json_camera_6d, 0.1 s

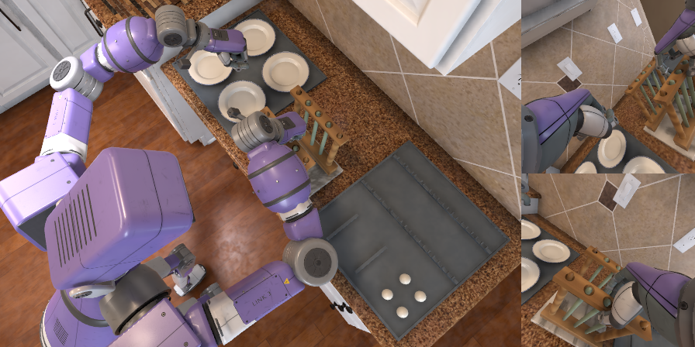R 68 -95 944, 4 32 95, 80 -58 16, 29, tips 15 25 124, 24 70 125, 6 70 125, -11 43 56. L -55 -295 970, 23 28 93, -95 28 15, 0, tips 35 -65 102, 21 -42 63, 6 -40 64, -10 -38 59. Base. Camera 1118, -5 -33 -94
{"right": {"position": [0.068, -0.095, 0.944], "rotation": [-0.602, -0.747, 0.281, 0.797, -0.582, 0.159], "gripper": 0.029, "thumb": [0.015, 0.025, 0.124], "index": [0.024, 0.070, 0.125], "middle": [0.006, 0.070, 0.125], "ring": [-0.011, 0.043, 0.056]}, "left": {"position": [-0.055, -0.295, 0.970], "rotation": [0.214, 0.919, -0.331, -0.948, 0.276, 0.155], "gripper": 0.000, "thumb": [0.035, -0.065, 0.102], "index": [0.021, -0.042, 0.063], "middle": [0.006, -0.040, 0.064], "ring": [-0.010, -0.038, 0.059]}, "base": [0.000, 0.000, 0.000]}

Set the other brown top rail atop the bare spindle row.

{"right": {"position": [0.068, -0.096, 0.944], "rotation": [-0.602, -0.748, 0.281, 0.797, -0.582, 0.159], "gripper": 0.034, "thumb": [0.015, 0.024, 0.124], "index": [0.024, 0.072, 0.125], "middle": [0.006, 0.072, 0.125], "ring": [-0.011, 0.043, 0.056]}, "left": {"position": [-0.055, -0.295, 0.970], "rotation": [0.214, 0.919, -0.331, -0.948, 0.276, 0.155], "gripper": 0.000, "thumb": [0.034, -0.066, 0.101], "index": [0.021, -0.043, 0.064], "middle": [0.005, -0.040, 0.065], "ring": [-0.010, -0.037, 0.059]}, "base": [0.000, 0.000, 0.000]}
